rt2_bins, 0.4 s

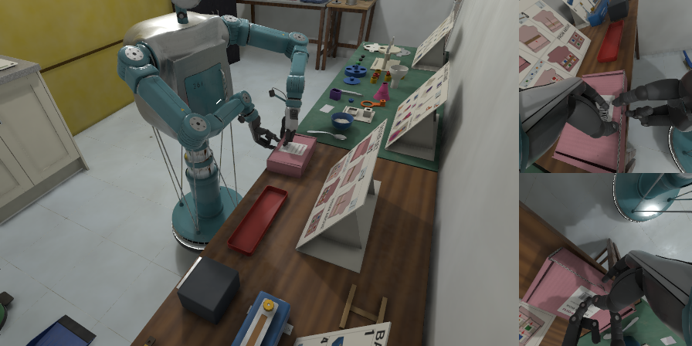R 422 71 59, 92 22 -34, -36 7 -93, 18, tips 15 23 124, 15 70 125, 7 43 74. L 447 97 74, -29 -6 -95, -74 65 18, 18, tips 15 -24 124, 15 -71 126, 6 -44 74. Base. Camera 1002 -772 772, -47 60 -65, 80 60 -2

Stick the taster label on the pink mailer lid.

0 130 128 130 128 128 128 174 128 126 128 128 130 128 128 128 128 121 152 156 128 128 128 173 128 130 128 128 129 128 128 128 128 128 128 128
